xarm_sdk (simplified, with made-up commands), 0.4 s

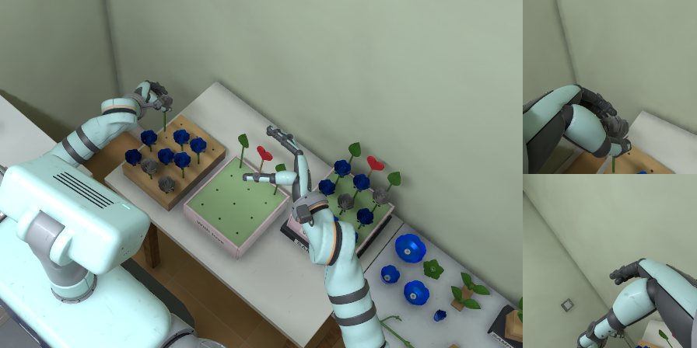R 370 -66 591, -25 96 -10, 96 26 12, 81, tips 13 -10 103, 18 89 104, 3 90 105. L 521 324 218, 57 -34 -74, -51 -86 0, 35, tips 13 -13 105, 18 -62 106, 3 -60 105. Base. Camera -125 -348 1537, 43 23 -87, 63 -77 10
right.set_servo_cartesian([370.3, -66.0, 590.7, 132.0, -81.0, 152.6])
right.set_gripper_position(850)
right.move_thumb(12.6, -10.3, 103.3)
right.move_index(17.8, 89.0, 104.3)
right.move_middle(3.4, 89.6, 105.3)
left.set_servo_cartesian([521.1, 323.6, 217.5, 180.0, -42.0, -31.0])
left.set_gripper_position(372)
left.move_thumb(12.9, -13.2, 104.5)
left.move_index(18.1, -62.0, 105.7)
left.move_middle(3.2, -60.1, 105.4)
base.move(0.0, 0.0, 0.0)

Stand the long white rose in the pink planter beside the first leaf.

right.set_servo_cartesian([370.5, -66.1, 590.8, 132.1, -80.9, 152.5])
left.set_servo_cartesian([523.9, 278.7, 292.4, 180.0, -41.9, -31.0])
left.set_gripper_position(331)
left.move_thumb(13.2, -15.6, 104.4)
left.move_index(18.0, -60.1, 105.6)
left.move_middle(3.2, -58.8, 104.8)
base.move(0.1, 0.2, 0.0)
